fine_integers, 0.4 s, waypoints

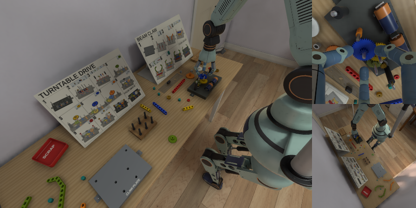R 361 -131 804, 0 0 -100, -42 91 0, 42, tips 0 -29 146, 25 14 146, -25 15 146. Base. Camera 95 562 1355, 46 -46 -76, -76 -65 -6
36132,-13074,80397,-6825,30647,-67,4182,0,-2891,14635,2506,1432,14613,-2490,1479,14595,0,0,0

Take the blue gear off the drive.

36159,-13081,78460,-6791,30648,-82,4208,0,-2887,14617,2567,1487,14607,-2494,1489,14590,-15,4,0
